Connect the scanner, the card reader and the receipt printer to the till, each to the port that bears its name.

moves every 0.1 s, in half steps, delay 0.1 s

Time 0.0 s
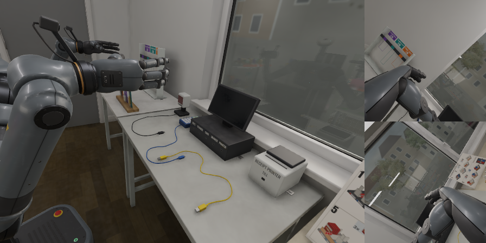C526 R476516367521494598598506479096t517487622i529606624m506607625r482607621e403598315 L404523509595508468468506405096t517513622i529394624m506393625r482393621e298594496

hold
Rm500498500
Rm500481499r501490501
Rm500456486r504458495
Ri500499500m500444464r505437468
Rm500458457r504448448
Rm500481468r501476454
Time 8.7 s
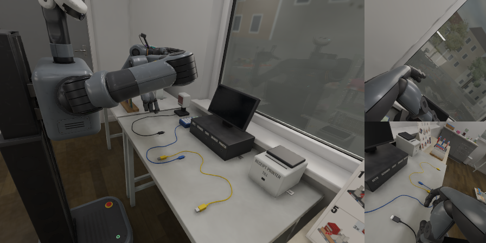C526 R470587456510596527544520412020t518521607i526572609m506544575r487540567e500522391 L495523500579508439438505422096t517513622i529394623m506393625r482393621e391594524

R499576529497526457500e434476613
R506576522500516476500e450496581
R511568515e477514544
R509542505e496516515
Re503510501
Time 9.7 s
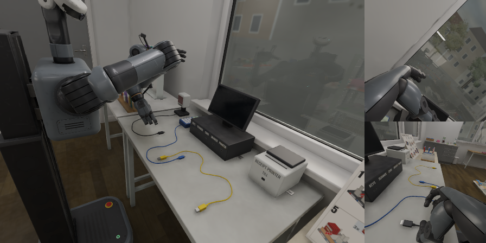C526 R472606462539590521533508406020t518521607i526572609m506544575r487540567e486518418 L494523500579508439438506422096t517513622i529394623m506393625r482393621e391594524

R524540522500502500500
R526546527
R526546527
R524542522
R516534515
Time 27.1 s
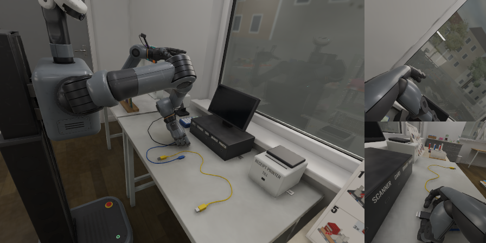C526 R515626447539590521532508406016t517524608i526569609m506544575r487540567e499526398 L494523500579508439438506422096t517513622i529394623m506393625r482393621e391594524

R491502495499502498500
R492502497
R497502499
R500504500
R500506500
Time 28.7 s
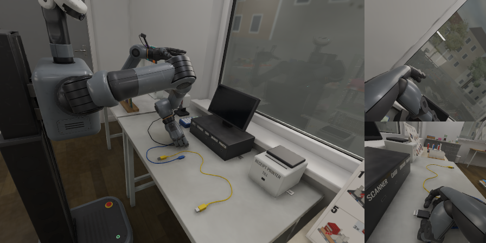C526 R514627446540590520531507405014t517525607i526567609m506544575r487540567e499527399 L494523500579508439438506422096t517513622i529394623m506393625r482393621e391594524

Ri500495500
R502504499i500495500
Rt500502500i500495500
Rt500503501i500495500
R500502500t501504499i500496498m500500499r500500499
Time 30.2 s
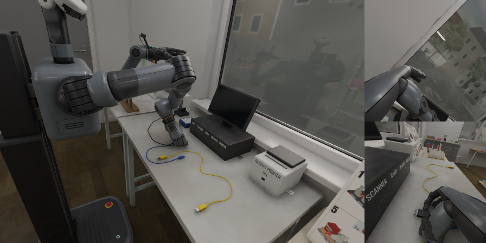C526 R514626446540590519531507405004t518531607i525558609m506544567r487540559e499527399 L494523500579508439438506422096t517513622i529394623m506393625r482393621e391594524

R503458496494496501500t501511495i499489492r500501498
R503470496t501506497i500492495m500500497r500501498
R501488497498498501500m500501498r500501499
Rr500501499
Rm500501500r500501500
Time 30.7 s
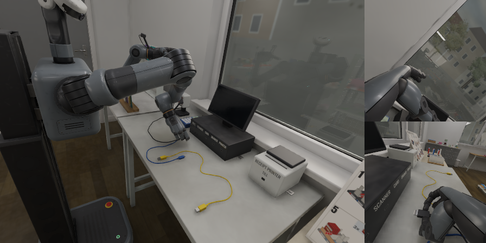C526 R514618445539591517533504406005t517531607i525558609m506544563r487542556e498522396 L494523500579508439438506422096t517513622i529394623m506393625r482393621e391594524

hold
R515498508
R534498521
R548500530
R551500533
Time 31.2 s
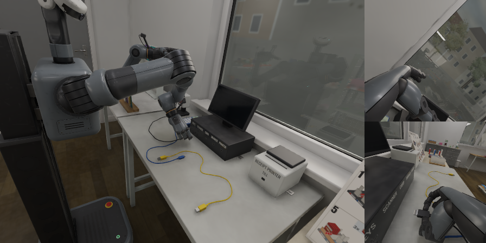C526 R519618448539591517533503406005t517531607i525558609m506545563r486543556e498522397 L494523500579508439438506422096t517513622i529394623m506393625r482393621e391594524

R546498527
R534498519
R519498511t501507497
Rt501507498
hold
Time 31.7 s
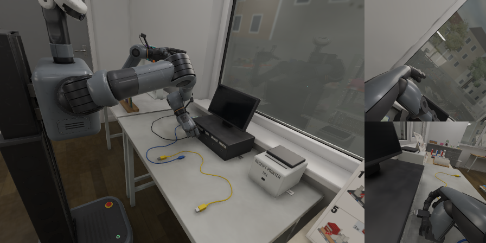C526 R528618454539591517533503406005t517531606i525558609m506545563r486543556e498525400 L495523500579508439438506422096t517513622i529394623m506393625r482393621e391594524

R500500500
hold
Rt501510497i499490495
hold
hold
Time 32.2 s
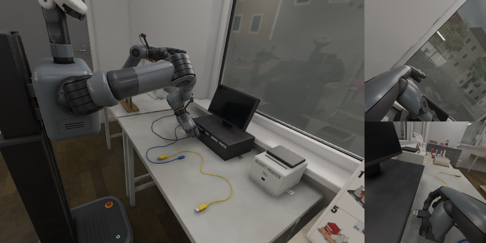C526 R528618454539591517533503406005t516531607i525558609m506545563r486543556e498525400 L495523500579508439438506422096t517513622i529394623m506393625r482393621e391594524

R502500499
hold
hold
hold
R501498502500502500500
R501498502499504498500
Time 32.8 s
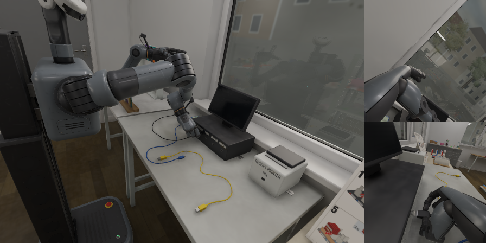C526 R528618454539591517533503406005t516531607i525558609m506545563r486543556e498525400 L495523500579508439438506422096t517513622i529394623m506393625r482393621e391594524

R500498500499506498500
R500498500500506500500
R501498502500506500500t503509496
hold
R503500501
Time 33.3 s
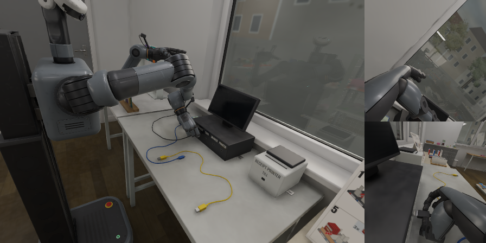C526 R529618454541590514528503404005t516531607i525558609m506545563r486543556e498526401 L495523500579508439438506422096t517513622i529394623m506393625r482393621e391594524

R503500501
R503500501
R504500503
R505500502i499489494
R506500504t503512495i499487492
R506500504t504514494i499485491
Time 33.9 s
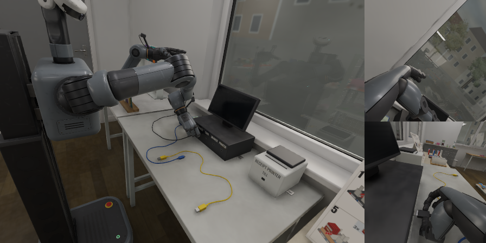C526 R529618455541590514528503404005t516531607i525558609m506545563r486543556e498526402 L494523500579508439438506422096t517513622i529394623m506393625r482393621e391594524

R506500504t505516493i499484489
R508500503t505518492i499482488
R508500503t505520490i498480486
R500500500
R500500500
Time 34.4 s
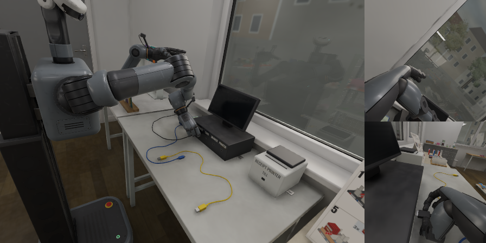C526 R530617455541590514528503404004t516531607i525558609m506545563r486543556e498527402 L494523500579508439438506422096t517513622i529394623m506393625r482393621e391594524

Rt506521490
R502500499
hold
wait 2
R504500500
R507500501
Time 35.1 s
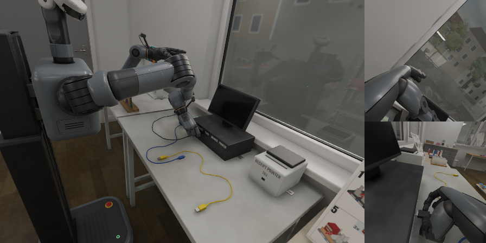C526 R529617455541590514528503404004t516531607i525558610m506545563r486543556e498527402 L494523500579508439438506422096t517513622i529394623m506393625r482393621e391594524

R511500504
R512500506500502500500
R514500507500504500500
R514502507500506500500
R515500508502508499500
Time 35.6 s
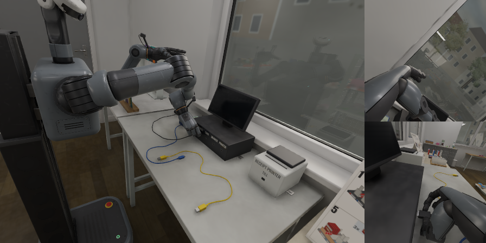C526 R530617455541590514527502404004t515531607i525558609m506545563r486543556e498527402 L494523500579508439438506422096t517513622i529394623m506393625r482393621e391594524

R515500508502510499500
R514500507
hold
R507500501500500500500
R504500498500496500500t506522489i498479486
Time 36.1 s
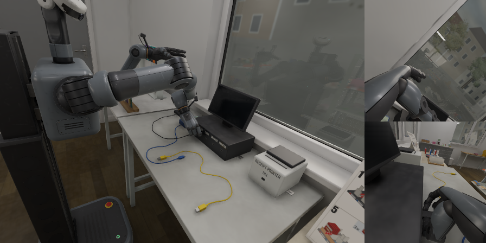C526 R532617457542590512522503402004t514531607i525558609m506545563r486543556e497529404 L494523500579508439438506422096t517513622i529394623m506393625r482393621e391594524

R501500497500494500500
R498502496500494500500
R496502497
Rt506517492i499483489
Rt505513494i499487491m500500499r500501499
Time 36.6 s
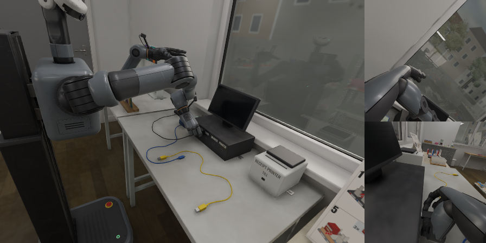C526 R532617456541590513525503403004t514531608i525557610m506545563r486543556e498528403 L495523500579508439438506422096t517513622i529394623m506393625r482393621e391594524

R499500498t505510496i499489494
hold
Ri499490494m500500501r500499500
Rt502505498i500495497m500500501
Rt499500500i500500499m500500501r500501500
Rt500499500i500501500m500500499r500501500
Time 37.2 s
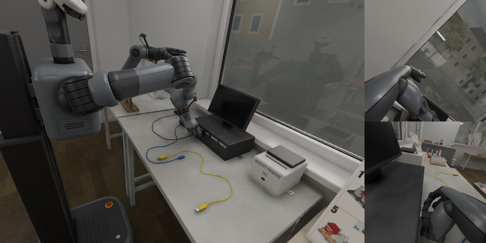C526 R531617456541590513525503403004t514531608i525557610m506545563r486543556e498528403 L494523500579508439438505422096t517513622i529394623m506393625r482393621e391594524

Rt500498500i500502500m500500499
Rt500498500i500502500
Rt500497500i500504500m500500501
Rt502494500i501508499m500499505r500498504
Rt503497500m500499508r500497506
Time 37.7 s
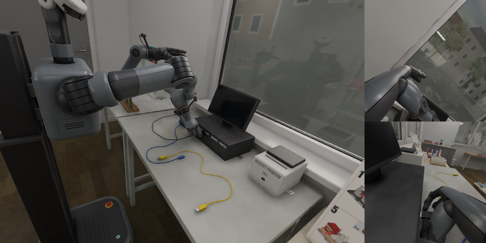C526 R532617456541590513525503403010t514527608i525562610m506545563r486544556e498528403 L494523500579508439438506422096t517513622i529394623m506393625r482393621e391594524

Rt503500500i501504500m500499508r500499506
Ri500501500m500499507r500499506
Rm500500505r500499505
hold
R491502495503502501500r500499502
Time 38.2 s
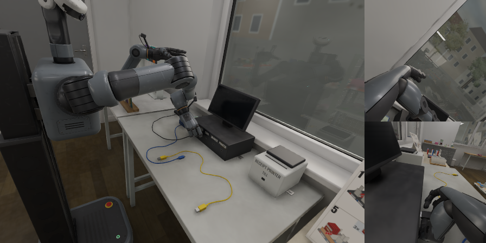C526 R532617456541590513525503403013t517526608i526567609m506544574r487541565e498528403 L495523500579508439438506422096t517513622i529394623m506393625r482393621e391594524

R478504486503506501500m500500501r500500501
R468506480504508500500
R467506478504510500500
R474504483504508500500
R488502493
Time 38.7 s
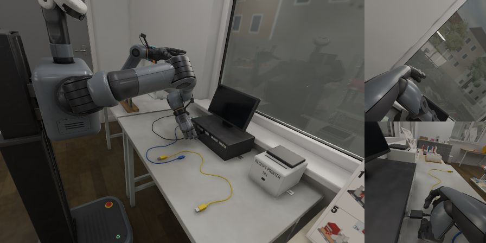C526 R525619452542590514519506402013t517526608i526567609m506544575r487540567e498527400 L494523500579508439438506422096t517513622i529394623m506393625r482393621e391594524

R497500499501500502500
hold
Ri500499500
R500502500t500505500i499495500
hold
R501502502i499495500
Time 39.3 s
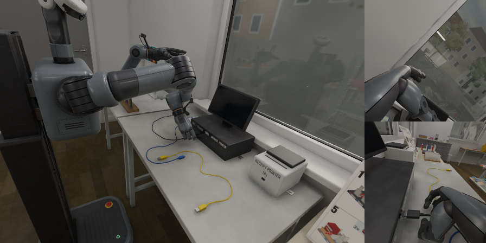C526 R524619451541590514519507402012t517527608i526566609m506544575r487540567e499527399 L494523500579508439438506422096t517513622i529394623m506393625r482393621e391594524

Ri499495500
Ri499495500
Rt500501500i499495500
Rt500503500i499494500
Rt500504500i499494500
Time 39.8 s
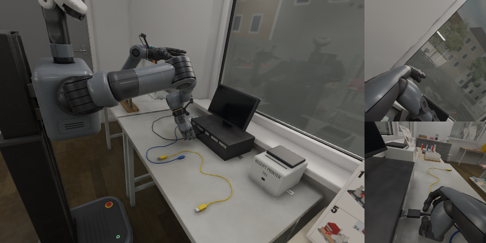C526 R524619452541590514519507402003t517531608i525557609m506544575r487540567e499527400 L494523500579508439438506422096t517513622i529394623m506393625r482393621e391594524

Rt500504500i499495500
Rt500504500
Rt500505499i499495498
Rt501502499i500497498
Rt501504497i500494496m500500498r500500498
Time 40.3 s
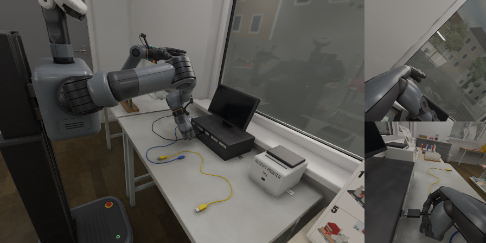C526 R524619452541590514519507402000t517536608i524552610m506544575r487540567e499527400 L494523500579508439438506422096t517513622i529394623m506393625r482393621e391594524

Rt501504497m500500497r500500497
Rt501505498
Rt501504499i500497498
Rt500500499i500503499m500500501r500500501
Rt500497500i501508500m500500503r500500503
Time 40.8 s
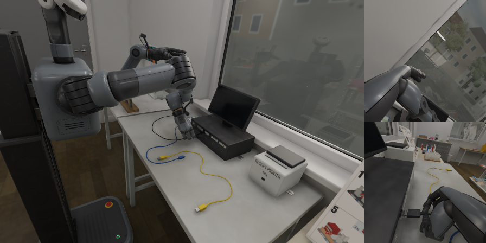C526 R524619452541590514519507402000t517536607i524551609m506544572r487540564e499527400 L494523500579508439438506422096t517513622i529394623m506393625r482393621e391594524

Rt500496500i501509500
Ri501508501
Ri500504500
Ri500501500
hold
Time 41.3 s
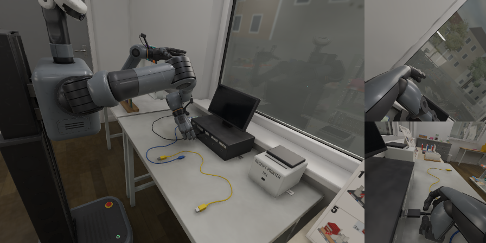C526 R524619452541590514519507402004t517532607i525561609m506544575r487540567e499527400 L494523500579508439438506422096t517513622i529394623m506393625r482393621e391594524

R500498500
R500494500499500498500
R500492500
R499496498
hold
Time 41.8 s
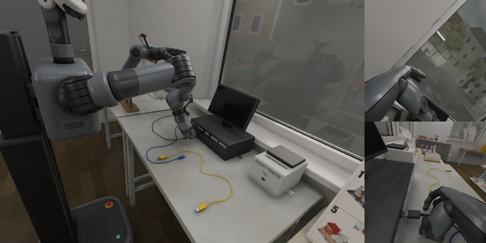C526 R524618452542590514519507402004t517532607i525561609m506544575r487540567e499527400 L494523500579508439438506422096t517513622i529394623m506393625r482393621e391594524

hold
Rt500501500
Rt500505500i499495500
R500500500
Ri499495500
Rt500503500i499495500
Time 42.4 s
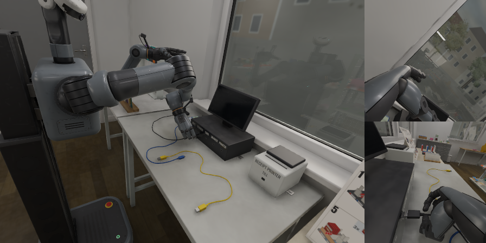C526 R524618452542590514519507402000t517535607i525557609m506544575r487540567e499526399 L494523500579508439438506422096t517513622i529394623m506393625r482393621e391594524

Ri499495500
Rt500503500i499495500
Rt500500499i500499499
Rt501504498i500496497m500500499r500500499
Rt501505498i500495497m500500497r500500497
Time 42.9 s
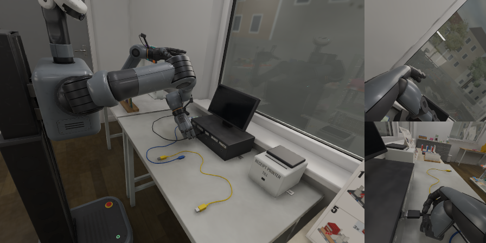C526 R524618451542590514519507402000t517537608i524553610m506544575r487540567e499527399 L494523500579508439438506422096t517513622i529394623m506393625r482393621e391594524

hold
Rt501505498m500500497r500500497
Rm500500497r500500497
Rm500500497
Rr500501498
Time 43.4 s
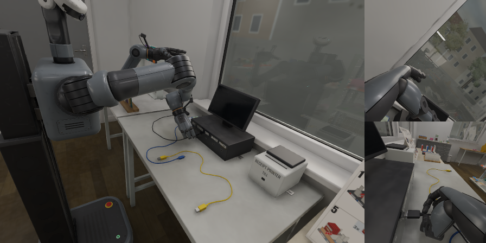C526 R524618451542590514519507402000t517537608i524552609m506544571r487540563e499526399 L494523500579508439438506422096t517513622i529394623m506393625r482393621e391594524

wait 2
Rr500500501
R503502501501500497500
hold
R503500501501500497500m500500501
R504500503
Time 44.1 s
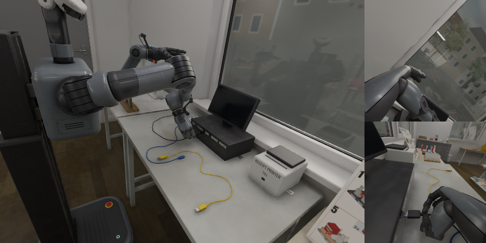C526 R525619451543589514519507402000t517537608i524552609m506544569r487541562e499527400 L494523500579508439438506422096t517513622i529394623m506393625r482393621e391594524

R504502505502500499500
R508502507
R512500507t501504498
R513498509r500500501
R514498511
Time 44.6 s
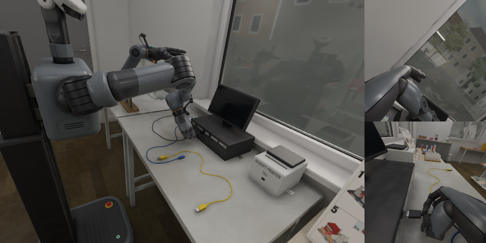C526 R525619452543589515519508402000t515538607i524552609m506544570r487541562e499527400 L494523500579508439438506422096t517513622i529394623m506393625r482393621e391594524

R515500513
R518498514t503505498i500494497
R520498515m500500499r500500499
R521498517
R521500517t502503499i500494498r500500498
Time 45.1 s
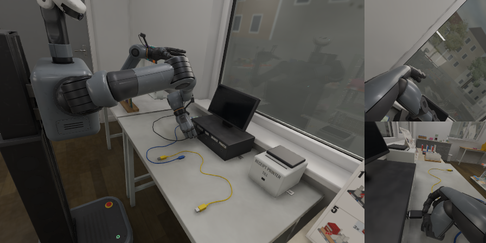C526 R527618453543589515518507402000t516539607i524553609m506544570r487541563e498528401 L494523499579508439438506422096t517513622i529394623m506393625r482393621e391594524

R525502519
R528502522m500500501r500500501
R534502524
R506504504500500500500 B500500500
hold
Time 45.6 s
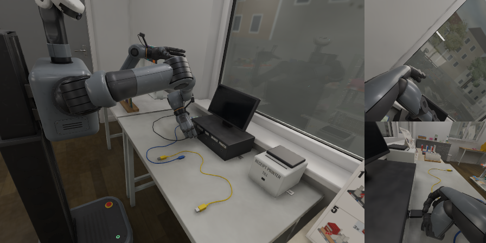C526 R527618453543589514518507402000t516539607i525554609m506544570r487541562e498528402 L493522499579508439438506422096t517513622i529394623m506393625r482393621e391594523

hold
R506502504500498500500
Rt502505498i500494497r500500499
R509504505
R508502503t502506497i499493496m500500498 L505502502
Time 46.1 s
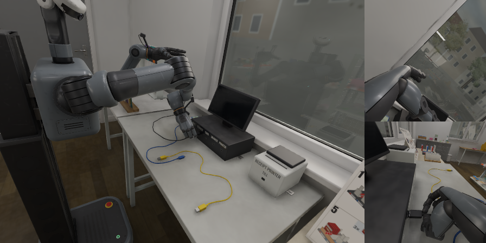C526 R526618453543589514518507402000t516538607i524553609m506544570r487541562e498528401 L494523499579508439438506422096t517513622i529394623m506393625r482393621e391594524

R502502499502500499500
R497502495t502507497i499492496r500500498
hold
Rt502509496i499491495m500500498
hold
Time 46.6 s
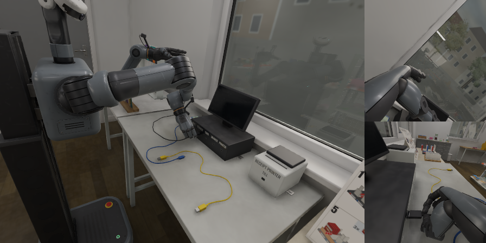C526 R526618453544589515518508402000t516538607i524552609m506544568r487541560e499527400 L495523500579508439438505422096t517513622i529394623m506393625r482393621e391594524

Rt503510495i499490494m500501498r500501499
R500500500
Rt503512494i499489492m500501499r500501498
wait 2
Rt503513494m500500498r500500499
Rt503509495i500493494m500499500r500500501 L498500501
Rt502499499i501504498m500499505r500499505
Rt501490500i501514499m500499509r500500507
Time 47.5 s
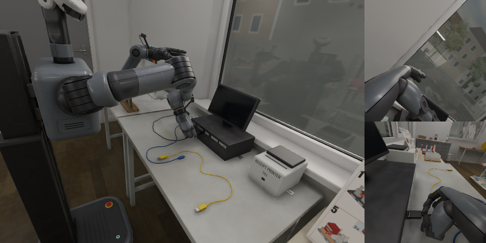C526 R526618453544589515518508402000t516538607i524552609m506544565r487542558e498527400 L495523500578508439438505422096t517513622i529394623m506393625r482393621e391594524

Rt501487501i501515500m500501507r500499505
Rt500487502i501512502m500500506r500499505
Rt500495500m500500503
hold
R498498501
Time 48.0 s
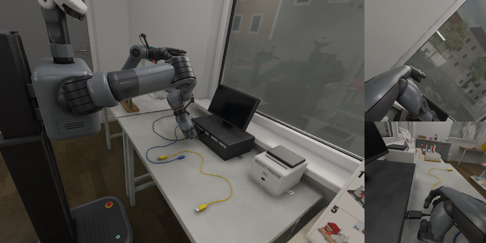C526 R526618453544589515518508402015t517525608i526567609m506544575r487541566e498527400 L495523500578508439438506422096t517513622i529394623m506393625r482393621e391594524

R489480496
R475456490499498498500i500499499
R452440474500498496500
R432440459502502495500
R430460436503506496500
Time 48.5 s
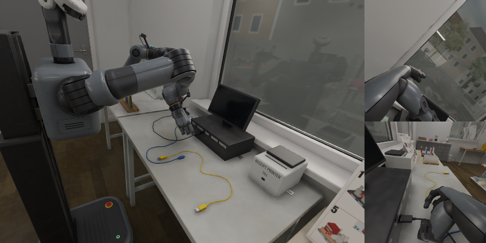C526 R519609449545588516519508402014t517525607i526567609m506544575r487541567e498521397 L495523500578508439438505422096t517513622i529394623m506393625r482393621e391594524

R437486415500508500500
R450504400497510504500 L503500496
R458514394498512505500
R463518394498512505500e500494431
R464518396496512506500
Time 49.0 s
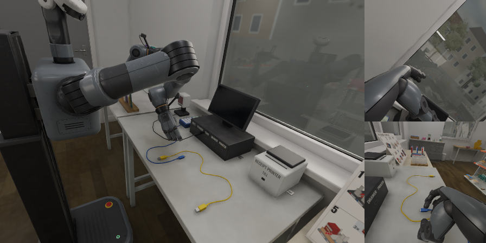C526 R505607425546588513511509401014t517525607i526567608m506544575r487541567e498515381 L495523499578508439438506422096t517513622i529394623m506393625r482393621e391594524

R468514414496510506500 L498500501
R475512434497508504500 L499500503
R486508462
R496504487
hold
